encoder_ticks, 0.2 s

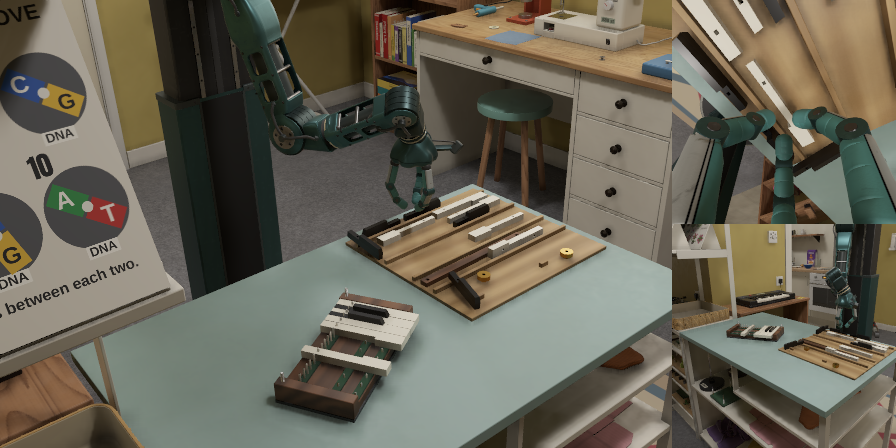R joints -26 11 105 40 -112 105, 364 202 81, 2 -6 -100, 48 -88 6, 21, tips 0 -19 152, 16 9 152, -16 9 152. Torso joints 707. Base. Camera 1498 -779 836, -73 50 -47, 59 80 -6
1750,2169,3239,2500,774,3237,21,0,-19,152,16,9,152,-16,9,152,707,0,0,2048

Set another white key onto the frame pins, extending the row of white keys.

1746,2160,3200,2495,786,3201,21,0,-18,152,17,9,152,-16,9,152,707,0,0,2048
